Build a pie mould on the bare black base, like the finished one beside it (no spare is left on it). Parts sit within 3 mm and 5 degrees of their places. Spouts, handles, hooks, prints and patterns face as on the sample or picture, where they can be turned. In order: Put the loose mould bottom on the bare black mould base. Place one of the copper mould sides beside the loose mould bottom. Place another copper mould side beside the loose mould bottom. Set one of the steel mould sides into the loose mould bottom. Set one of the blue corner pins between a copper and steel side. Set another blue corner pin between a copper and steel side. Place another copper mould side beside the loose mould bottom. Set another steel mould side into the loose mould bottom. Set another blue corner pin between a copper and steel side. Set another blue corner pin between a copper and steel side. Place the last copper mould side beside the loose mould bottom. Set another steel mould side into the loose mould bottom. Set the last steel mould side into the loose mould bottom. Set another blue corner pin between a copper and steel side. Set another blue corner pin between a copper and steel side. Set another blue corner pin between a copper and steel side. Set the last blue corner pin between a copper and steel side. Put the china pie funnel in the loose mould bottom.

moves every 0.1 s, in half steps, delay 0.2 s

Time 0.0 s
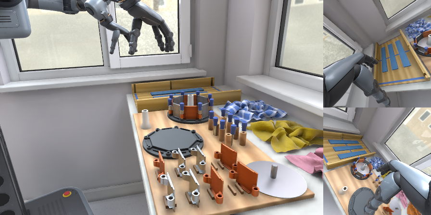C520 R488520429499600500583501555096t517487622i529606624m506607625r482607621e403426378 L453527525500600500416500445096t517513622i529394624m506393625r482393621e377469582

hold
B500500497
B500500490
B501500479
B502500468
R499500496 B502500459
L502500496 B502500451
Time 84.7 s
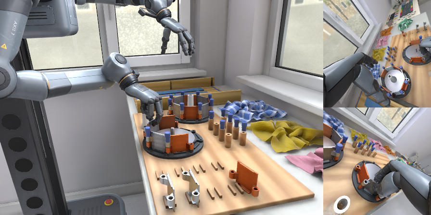C520 R489577423512599493583487446000t516540622i524553624m506553623r486542556e401527374 L512526481501600500420501560096t517513622i529394623m506393625r482393621e448463572

Rt505527487i499483492m500487493
R500500500t502511496i499493497m500495497
Rt500499500i500501500m500501500
Rt500499500i500501500m500501500
R500498500t500499500i500502500m500502500
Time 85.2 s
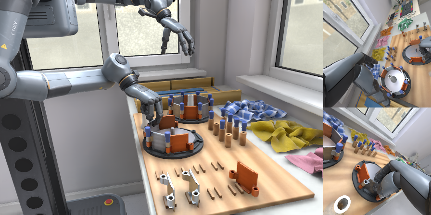C520 R489577423511599494583487446000t517539623i524554625m506554624r486542556e401527374 L512526481501600500420501560096t517513622i529394623m506393625r482393621e448463572

R500492500t500498500i500502500m500502500
R500476500t500495500i501506500m500505500r500500501
R503462500499498498500t500489500i501510500m500509500r500499505e507498492
R516456505500488500500r500497506e521498484
R534460509500476503500t500494501r500498507e534496482
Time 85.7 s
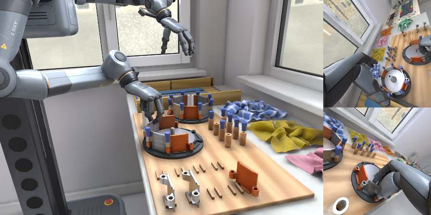C520 R490571424512599494584487448015t516531623i525562625m506562624r487542559e401526374 L512526481501600500420501560096t517513622i529394623m506393625r482393621e448463572

R548470511498470504500t500499501m500502501r500499505e543494480
R555480514500466503500r500500504
R559484516500464503500
R558488517498464501500
R558490514498464501500
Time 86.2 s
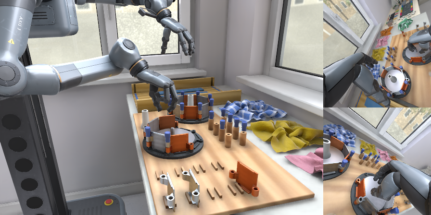C520 R502565427510599496595489472021t516528624i525566625m506565625r487540566e413525368 L512526481501600500420501560096t517513622i529394623m506393625r482393621e448463572

R558492514501464502500
R559490516501464502500e557480480
R558492514500466503500e558478481
R558492514500466500500e556476485
R558490517500464500500
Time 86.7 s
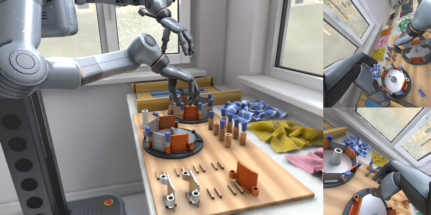C520 R520563431509600498599491509021t516528624i525566625m506565625r487540566e428521363 L512526481501600500420501560096t517513622i529394623m506393625r482393621e448463572

R558490517501464502500
R559492516501464502500
R558492514500464500500
R558492514500464500500
R556496515500464500500
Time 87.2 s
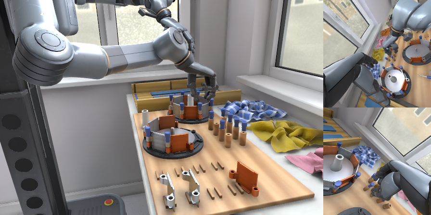C520 R536561436508600501590492543021t516528624i525566625m506565625r487540566e444513361 L512526481501600500420501560096t517513622i529394623m506393625r482393621e448463572

R558498517502464499500
R556506515502466499500
R551516514501468502500
R532530509500480500500
R512536503
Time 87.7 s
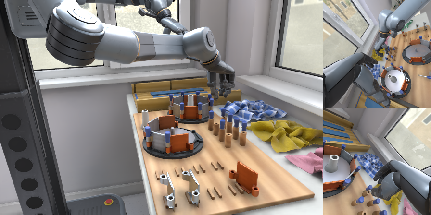C520 R549562439507600504574492567021t516528624i525566625m506565625r487540566e460505364 L512526481501600500420501560096t517513622i529394623m506393625r482393621e448463572

R500526500
hold
R497500500
hold
R500502500
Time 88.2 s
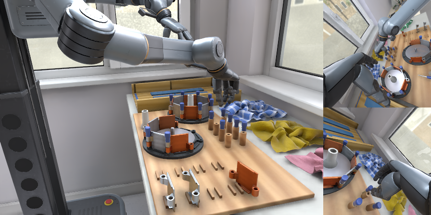C520 R551567440508600504572492569021t516528624i525566625m506565625r487540566e461506367 L512526481501600500420501560096t517513622i529394623m506393625r482393621e448463572

R500514500501500502500
R500528500
R500534500
R500532500
R498518501
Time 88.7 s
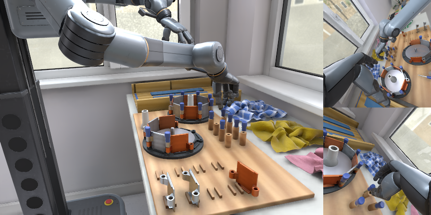C520 R551572440507600504572492569021t516528624i525566625m506565625r487540566e461508368 L512526481501600500420501560096t517513622i529394623m506393625r482393621e448463572

R498506501
hold
hold
Rt500506500i499495500m500494500
hold
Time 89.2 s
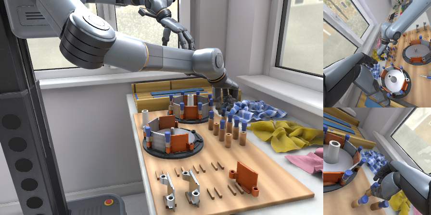C520 R551575440507600504572492569021t516528624i525566625m506565625r487540566e461509369 L512526481501600500420501560096t517513622i529394623m506393625r482393621e448463572

Rt500506500i499494500m500494500
Rt500505500i499494500m500494500
Rt500501500i499494500m500494500
Rt501502499i500498499m500499499
Rt502517494i499492497m500494496r500500499
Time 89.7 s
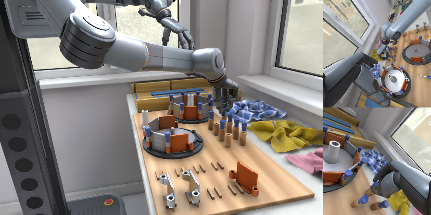C520 R551575440507600504572492569009t516533624i525559626m506557626r487540566e461509369 L512526481501600500420501560096t517513622i529394623m506393625r482393621e448463572

Rt504532486i499487494m500488493r500500497
Rt506540479i498481491m500483490
Rt506537481i498480491r500500497
R500492500i498479491r500500497
R500478500
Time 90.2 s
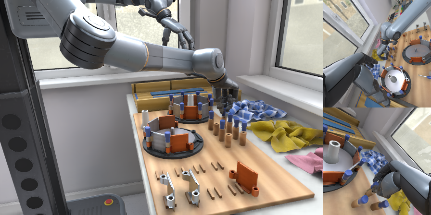C520 R551575440507600504572492569005t516537623i525559625m506557624r487540563e461509369 L512526481501600500420501560096t517513622i529394623m506393625r482393621e448463572

R500456500r500500497
R499432498
R490418497r500501497
R478416497
R452430493
